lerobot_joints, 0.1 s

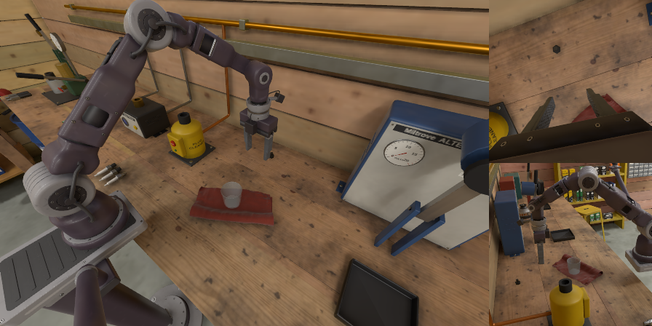R joints -2 45 -20 78 17 56 -21, 574 -114 119, 5 0 -100, 0 -100 0, 69. Camera 172 -406 531, 55 48 -69, 66 -75 0
{"j1.pos": -2.1, "j2.pos": 45.4, "j3.pos": -19.7, "j4.pos": 78.4, "j5.pos": 17.5, "j6.pos": 56.2, "j7.pos": -21.0, "grip.pos": 63}

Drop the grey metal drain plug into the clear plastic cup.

{"j1.pos": -0.5, "j2.pos": 53.4, "j3.pos": -17.1, "j4.pos": 62.2, "j5.pos": 16.7, "j6.pos": 61.5, "j7.pos": -16.6, "grip.pos": 58}
